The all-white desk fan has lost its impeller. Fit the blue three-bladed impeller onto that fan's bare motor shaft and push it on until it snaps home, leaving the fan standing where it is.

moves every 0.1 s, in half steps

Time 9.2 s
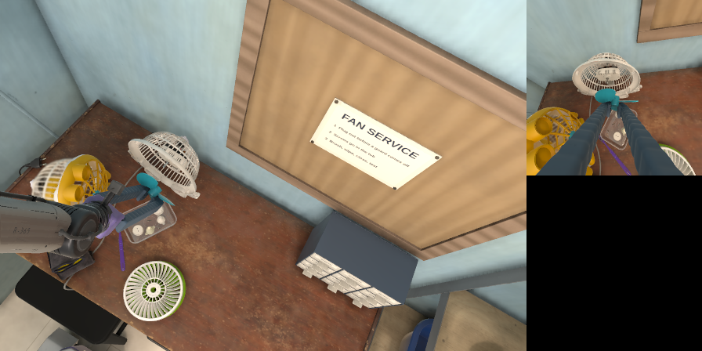C565 R457751337517587546578517440019e420557254

R482506557509480496500
R500506546507490498500
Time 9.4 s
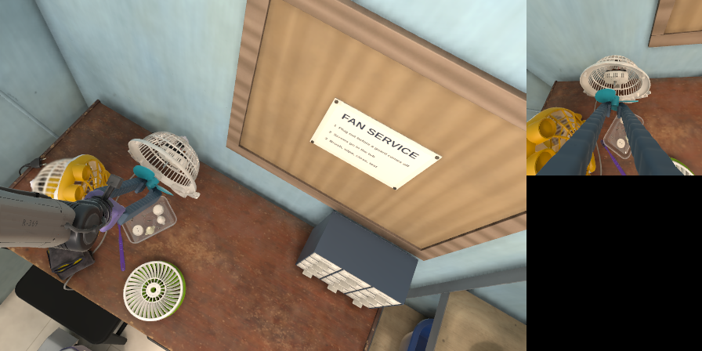C565 R454752345514585551583517447019e420560256

R506504531506496500500
R507498519504498499500
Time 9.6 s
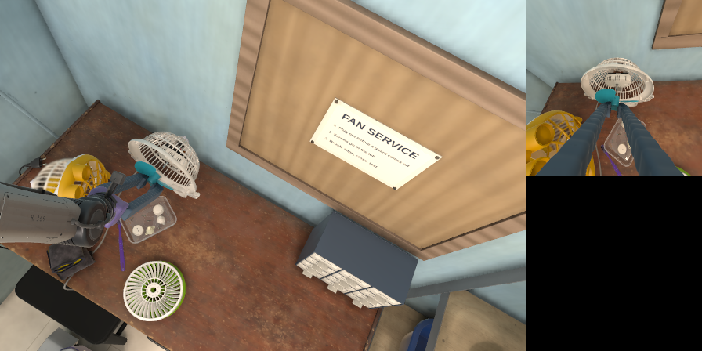C565 R455753348514584552584518449019e421562258

R505496505
hold
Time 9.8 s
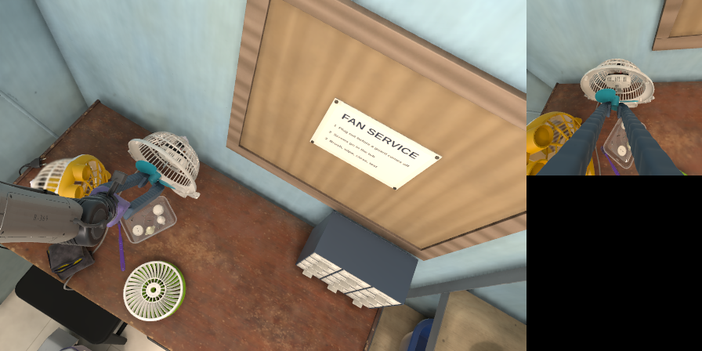C565 R456753349514584553584518449019e422563258

R501498498501502498500
hold
